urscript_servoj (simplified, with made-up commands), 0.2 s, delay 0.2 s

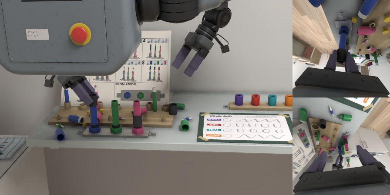R joints 102 48 -118 91 -59 44 20, 468 -214 199, -29 54 -79, -88 -48 0, 94. L joints 84 50 -112 117 -37 12 49, 361 75 121, -16 -63 -76, 97 -25 1, 28. Torso joints 608. Base. Camera -1018 -364 621, 93 17 -33, 17 -98 -4
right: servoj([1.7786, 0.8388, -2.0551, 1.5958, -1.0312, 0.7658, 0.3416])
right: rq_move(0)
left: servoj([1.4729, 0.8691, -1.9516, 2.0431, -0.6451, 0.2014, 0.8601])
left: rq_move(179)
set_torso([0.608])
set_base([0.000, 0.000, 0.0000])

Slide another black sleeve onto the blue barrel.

right: servoj([1.7799, 0.8401, -2.0550, 1.5976, -1.0324, 0.7660, 0.3419])
left: servoj([1.4566, 0.8318, -1.9677, 1.9969, -0.6530, 0.2204, 0.8025])
left: rq_move(206)
set_base([0.000, 0.000, 0.0001])
